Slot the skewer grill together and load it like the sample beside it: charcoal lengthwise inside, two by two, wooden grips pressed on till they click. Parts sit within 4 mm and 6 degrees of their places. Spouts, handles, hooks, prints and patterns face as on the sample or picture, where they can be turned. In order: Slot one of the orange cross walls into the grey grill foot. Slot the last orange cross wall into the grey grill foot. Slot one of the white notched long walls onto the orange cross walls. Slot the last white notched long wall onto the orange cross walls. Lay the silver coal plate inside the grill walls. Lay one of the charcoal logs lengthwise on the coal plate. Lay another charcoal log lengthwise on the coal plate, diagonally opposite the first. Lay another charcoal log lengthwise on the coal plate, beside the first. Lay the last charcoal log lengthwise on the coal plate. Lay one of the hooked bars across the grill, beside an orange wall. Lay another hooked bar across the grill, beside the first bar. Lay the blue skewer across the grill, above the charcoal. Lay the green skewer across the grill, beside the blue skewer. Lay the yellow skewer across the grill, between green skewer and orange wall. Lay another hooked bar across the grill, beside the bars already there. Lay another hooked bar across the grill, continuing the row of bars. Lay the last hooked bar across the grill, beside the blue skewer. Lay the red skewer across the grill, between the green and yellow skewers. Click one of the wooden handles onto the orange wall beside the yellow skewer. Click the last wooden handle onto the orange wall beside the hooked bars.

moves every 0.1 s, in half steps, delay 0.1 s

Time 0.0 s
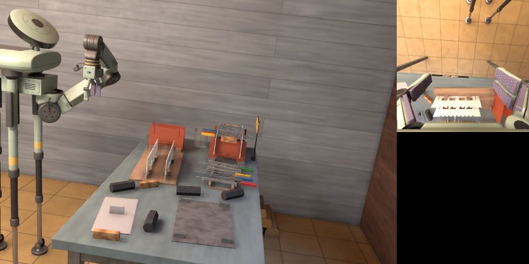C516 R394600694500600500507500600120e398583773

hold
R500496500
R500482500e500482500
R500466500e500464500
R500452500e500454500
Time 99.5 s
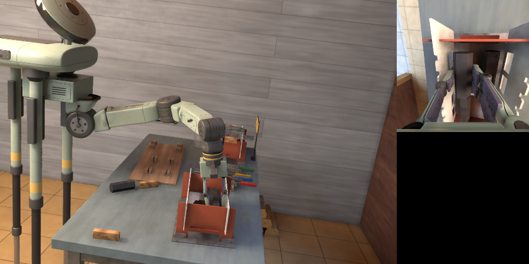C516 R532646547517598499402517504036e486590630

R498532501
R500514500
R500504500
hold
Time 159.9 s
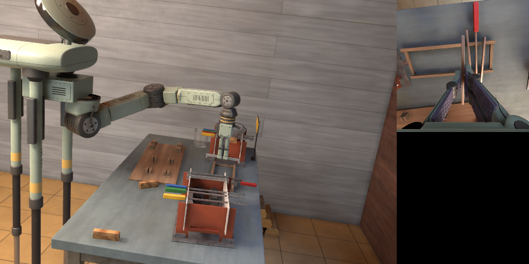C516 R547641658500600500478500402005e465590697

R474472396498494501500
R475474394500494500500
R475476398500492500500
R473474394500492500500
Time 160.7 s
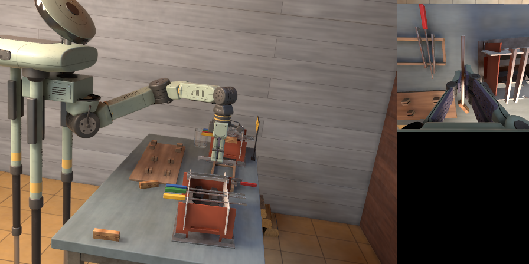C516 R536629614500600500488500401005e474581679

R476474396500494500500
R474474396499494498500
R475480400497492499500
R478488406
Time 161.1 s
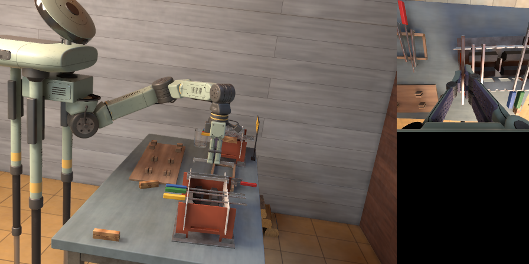C516 R530624593500600500492500400005e478578665

R482510428500496500500
R488528453
R495532476
R499524492
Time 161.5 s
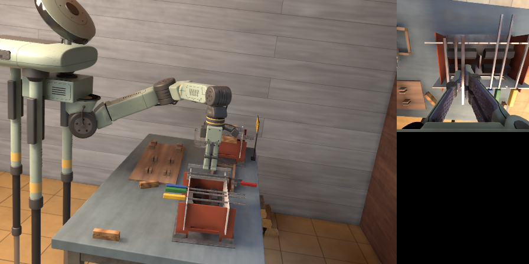C516 R526625577500600500496500400005e481577653

R500514500
R499506503
hold
hold
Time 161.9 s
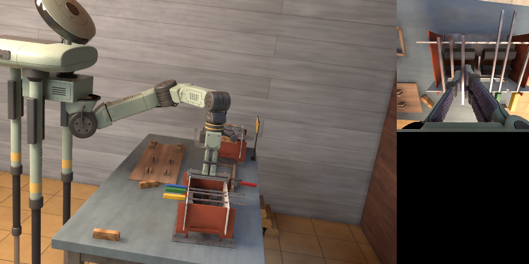C516 R526629576501600500496500400005e481579654

R502508499
R502518499
R500526500
R500524500
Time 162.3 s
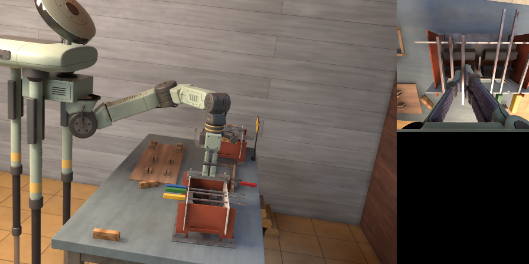C516 R526631576500600500496500400005e481580654

R500520500
R500516500
R500510500
hold
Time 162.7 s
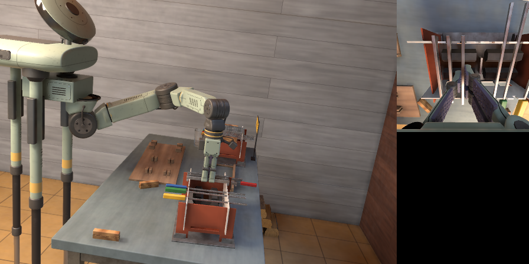C516 R526635576500600500496500400005e482582654

hold
R500500500500500500510
R500500500500500500505
hold
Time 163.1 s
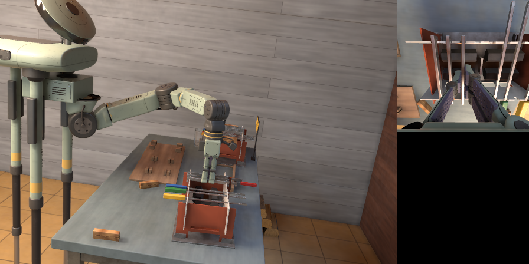C516 R526636576500600500496500400007e482582655

hold
R500496500
R500480500e500500500
R502462506
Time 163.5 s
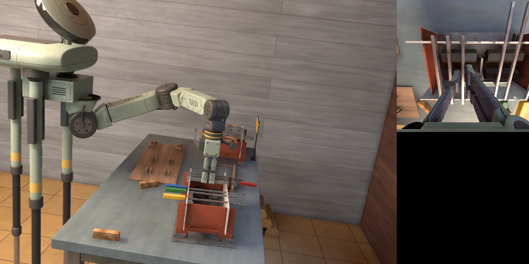C516 R526636576500600500496500400011e482582654

R509456529
R519458559500500500504
R527476584
R532496597
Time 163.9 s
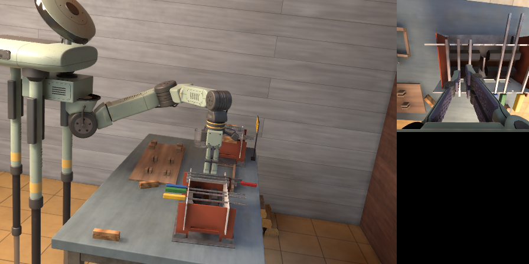C516 R528627582501600500496500400011e481579658

R533510601500502500500
R533512601
R534512603
R533514601501502502500
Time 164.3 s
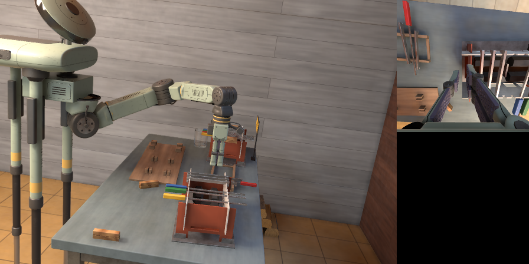C516 R535628603501600499495499400015e477581671

R534514603
R533514601502502499500
R532516603502502499500
R531520600500502500500
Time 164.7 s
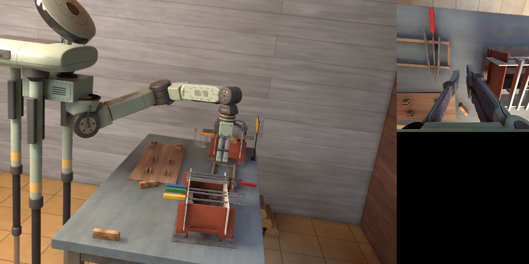C516 R542631625500600500494500400015e473583682

R533530599500502500500
R532542593
R527558580502502499500
R521568563
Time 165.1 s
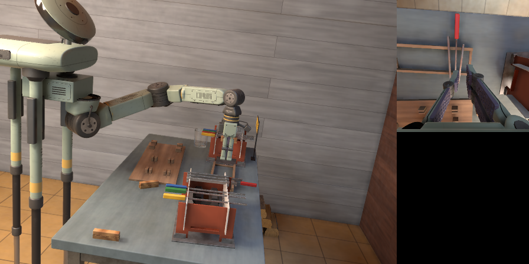C516 R549637645500600499492499400015e470588689

R511568539
R506560519
R502544506
R501530502500500500500
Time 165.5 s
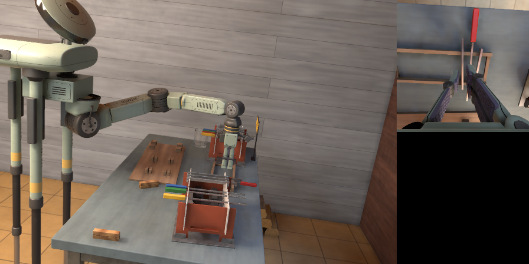C516 R552651655500600500491500400015e470595693

R500516500
hold
hold
hold
R499514498
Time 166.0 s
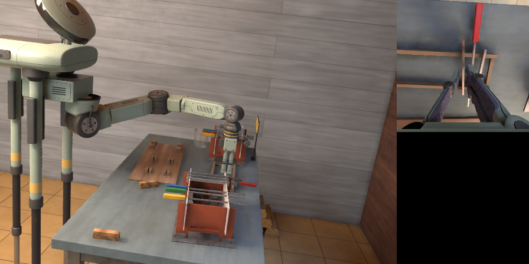C516 R552655655500600500491500400015e470597693

R497528499
R498532501
R500524500500500500485
R500516500
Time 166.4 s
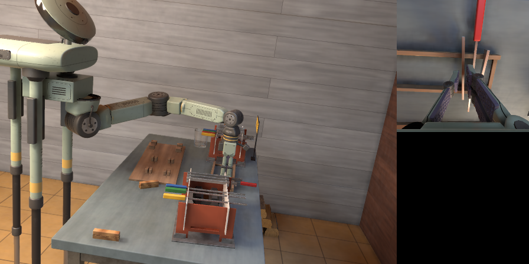C516 R552660655500600500491500400015e470599694

R500510500
hold
hold
R500488500
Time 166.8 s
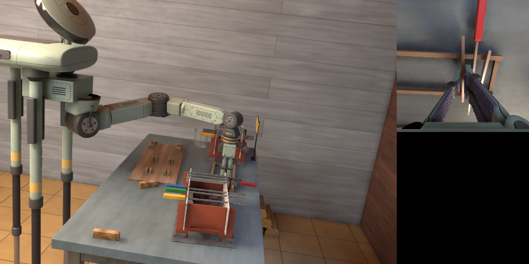C516 R552662655500600500491500400006e470600694

R499470498
R498442494
R494420485
R490410463500498500500
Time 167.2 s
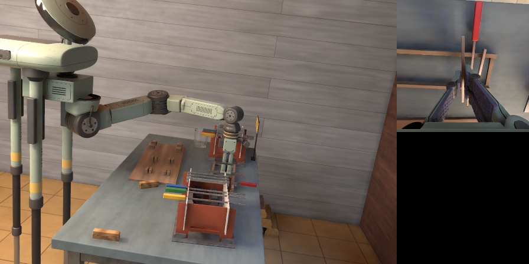C516 R552653654500600500492500400005e470597693

R484414444
R478426427
R476440417
R472454408500498500500
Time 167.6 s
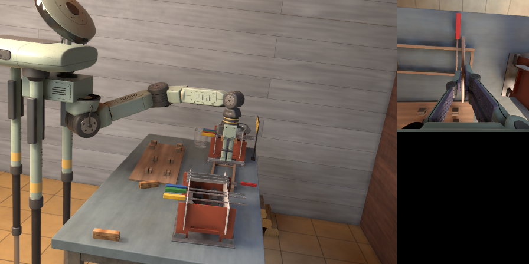C516 R548637642500600500492500400005e471588689

R471462400
R468470398
R469476400
R469478400498498501500
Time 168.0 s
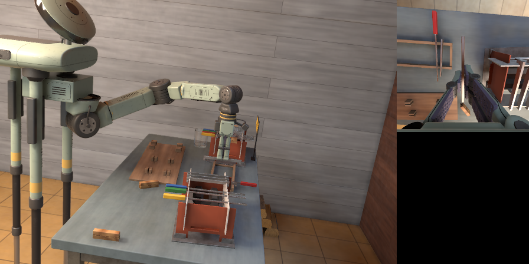C516 R542629621500600500493500400005e473582680

R470478396
R470478396500498500500
R470480398500498500500
R469480400
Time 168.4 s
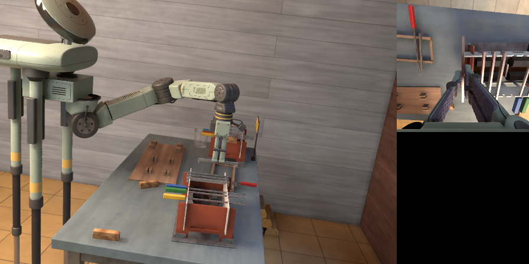C516 R535624599500600500495500400005e477579669

R469482400
R469486400
R472494408500498500500
R478512427
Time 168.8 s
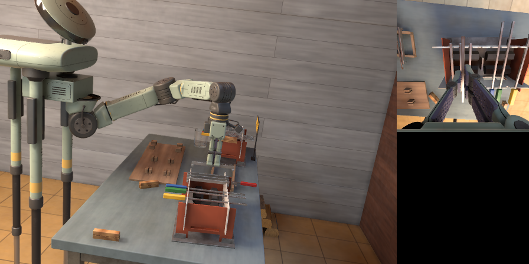C516 R529621578500600500495500400005e480577654

R486530454
R494534479
R500526494
R500512500
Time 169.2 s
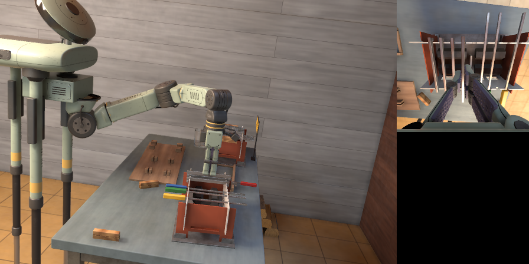C516 R526627569500600500496500400005e482578647

hold
hold
R500500500
R500502500
R500510500
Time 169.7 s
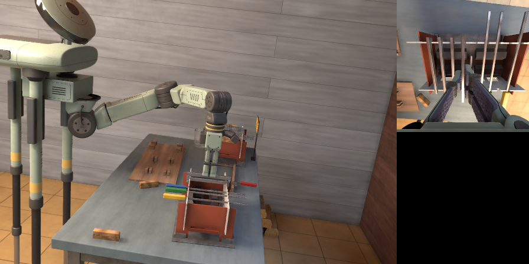C516 R526628569500600500496500400005e482579647

R499518498
R500522500
R500522500
R501520502
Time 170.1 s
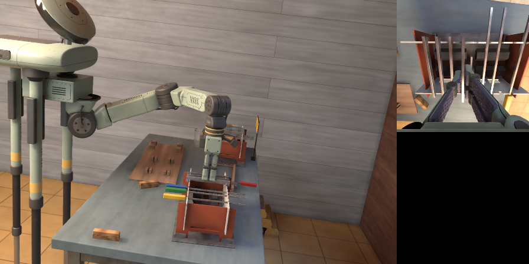C516 R526632569500600500496500400005e483580648

R500518500
hold
R500504500
hold
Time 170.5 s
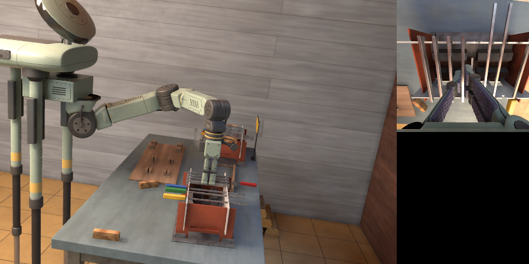C516 R526635569500600500496500400005e483582648

hold
R500500500500500500510
R500500500500500500505
hold
hold
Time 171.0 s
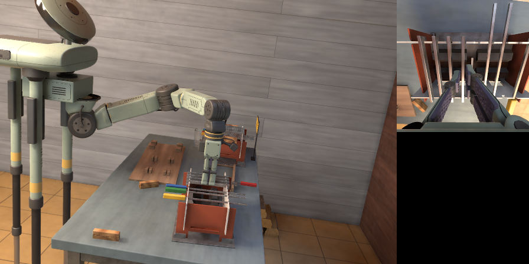C516 R526635569500600500496500400011e483582648

R500494500
R500482500
R502466510
R507452528
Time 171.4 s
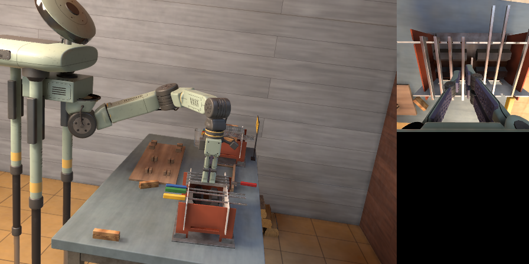C516 R526632569500600500496500400011e483581648

R515454554500502500504
R521476580500506500500
R526500597500506500500
R526514604500506500500
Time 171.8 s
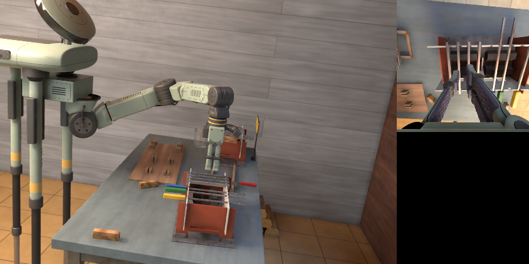C516 R529625582500600500493500400015e481578655

R526520604500506500500
R525522600500506500500e486522568
R526522599500506500500
R527522601501506502500
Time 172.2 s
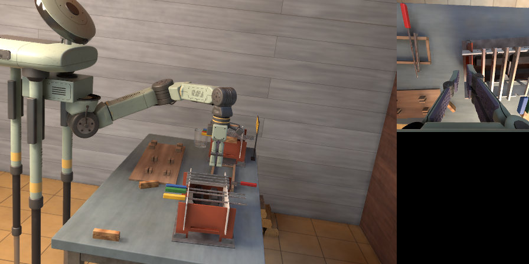C516 R535629604501600499489500401015e477581671

R525522602501506502500
R525524602502506499500
R526530599502506499500
R524536594500506500500
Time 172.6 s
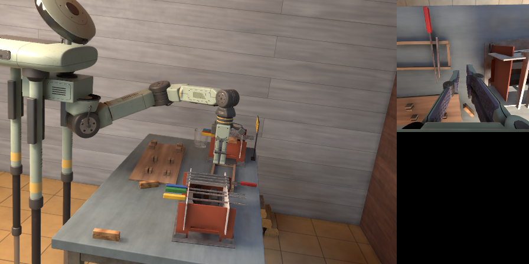C516 R540634625500600500485500401015e473585683

R521546586500506500500
R519558574500506500500
R515564554502504499500
R507562529
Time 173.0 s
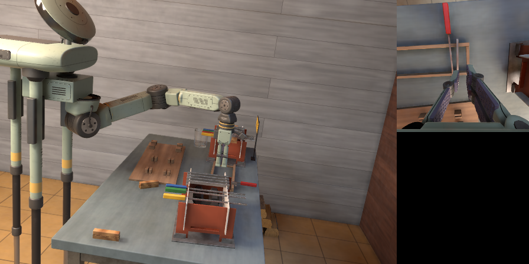C516 R545645642500600499480499402015e469591691

R503552514502502499500
R501536504
R500520500500500500500
hold
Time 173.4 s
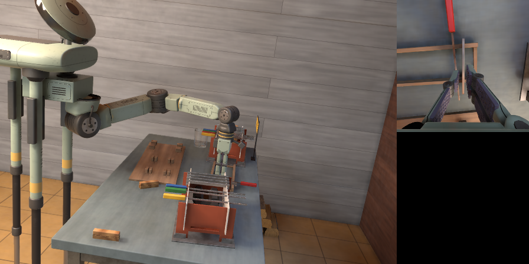C516 R545654645500600500479500402015e469596694

hold
hold
hold
R497514499
R497528499
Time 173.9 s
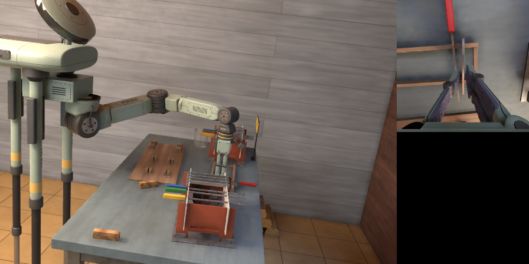C516 R545655645500600500480500402015e469596694

R498532501
R500526500500500500485
R500518500
R500510500
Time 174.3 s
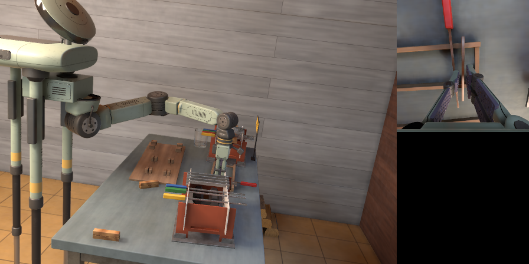C516 R545661645500600500480500402012e469599695

hold
hold
R500488500
R500470500
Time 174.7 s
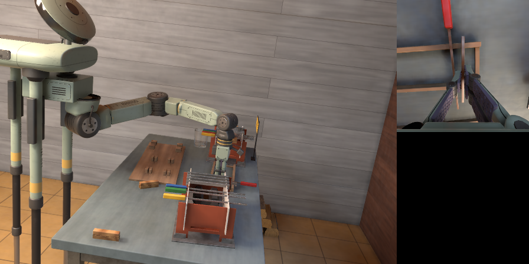C516 R545662645500600500480500402005e469599695

R499442496500498500500
R497422488
R493410471500496500500
R489412455500494500500
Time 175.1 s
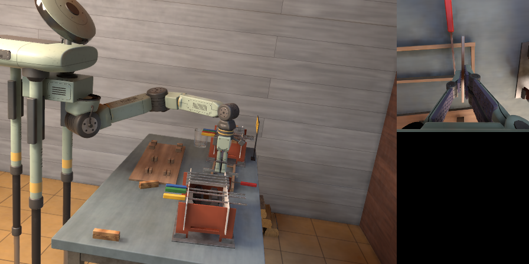C516 R545648643500600500481500402005e469594694

R486420437500494500500
R482430423500496500500
R480442411500496500500
R478454406500494500500
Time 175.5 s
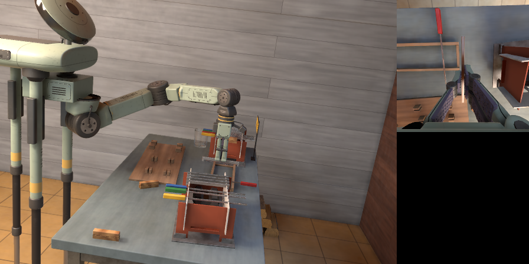C516 R541632629500600500484500401005e471585687

R478466401
R478472401500496500500
R477478399498494501500
R475482400500494500500
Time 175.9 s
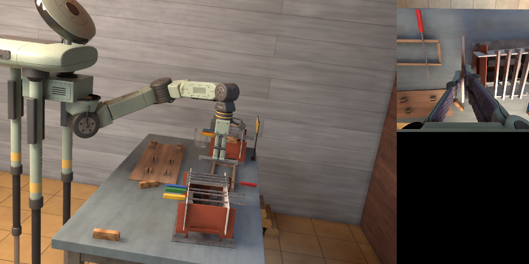C516 R536625608500600500488500401005e475580675

R475484398500496500500
R477486397500496500500
R477486399498494501500
R475486400
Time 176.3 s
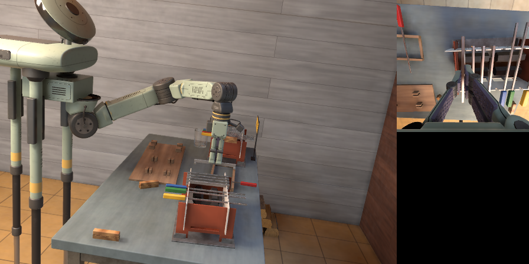C516 R531622587500600500492500400005e479577661

R475492400499496498500
R478500407499496498500
R485518430499496498500
R490532459
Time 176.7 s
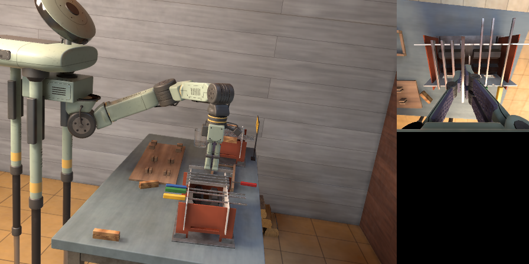C516 R526621566500600500495500400005e481577645

R496534480
R499526492
R500514500
hold
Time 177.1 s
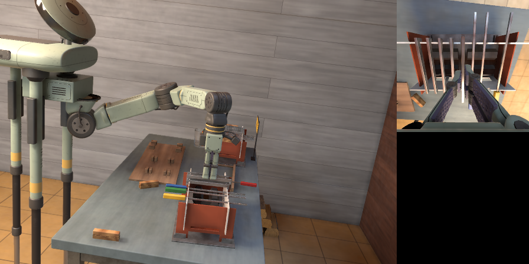C516 R526628562501600500496500400005e482579641

hold
hold
R500510500
R500520500
R500524500
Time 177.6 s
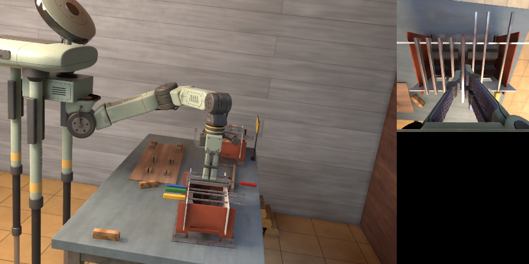C516 R526628563501600500496500400005e483580642

R500522500
R500520500
R500518500
hold
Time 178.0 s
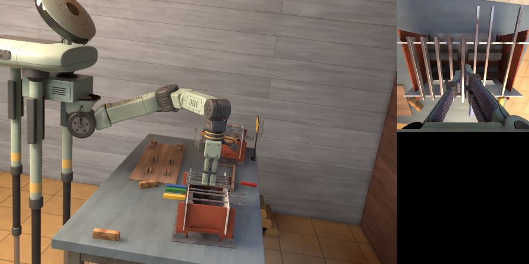C516 R526633563501600500496500400005e483582642

hold
hold
R500500500500498500510
R500500500500498500505
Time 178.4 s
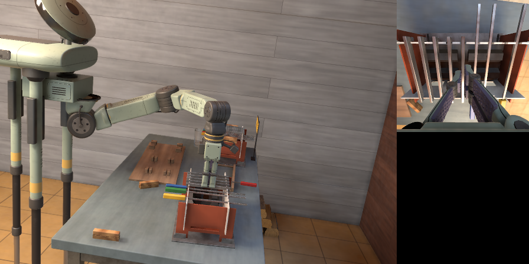C516 R526635563501600500496500400005e484582643

R500500500500500500500
hold
R500492500
R500478500
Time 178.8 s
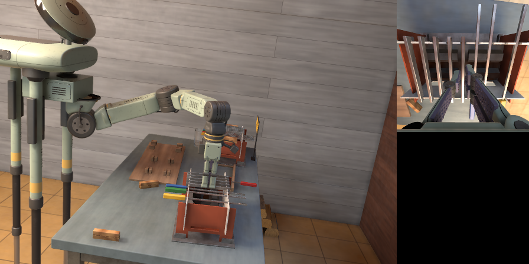C516 R526635563501600500496500400011e484582643

R503464514
R511458539
R520466567500502500512
R528482588
